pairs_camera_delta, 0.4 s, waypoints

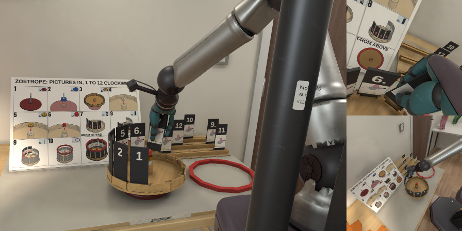R -64 65 980, -19 94 29, -6 -31 95, 0, tips 15 39 124, 21 56 125, 4 53 125, -13 50 121, -28 52 109. Base. Camera 460, 8 -96 -26

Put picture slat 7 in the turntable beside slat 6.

position x=+0 y=+10 z=+2 rotation rx=-0.1 ry=+0.8 rz=+0.2 grip=-1 thumb thumb_x=-1 thumb_y=+6 thumb_z=-2 index index_x=+1 index_y=-3 index_z=-2 middle middle_x=+0 middle_y=-1 middle_z=-1 ring ring_x=+0 ring_y=-1 ring_z=+0 little little_x=+0 little_y=+0 little_z=+0
